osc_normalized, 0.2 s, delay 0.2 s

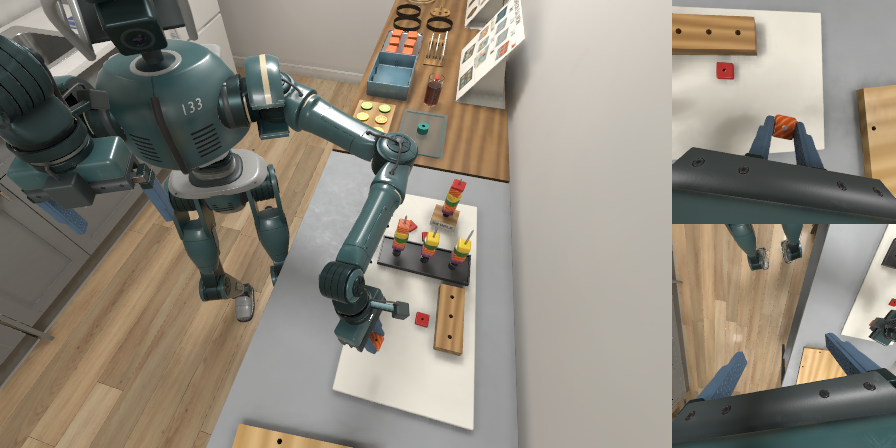R 417 -2 1292, 0 0 -100, 0 100 0, 110. L 562 355 969, 24 29 -93, 77 -63 1, 28. Base. Camera 742 250 1659, -57 9 -81, 18 98 -1

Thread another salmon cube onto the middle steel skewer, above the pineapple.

[0.000, 0.000, 0.000, 0.000, 0.000, 0.000, -1.00, -0.197, 0.162, 0.126, 0.003, 0.008, 0.064, 0.56, 0.000, 0.000, 0.000]
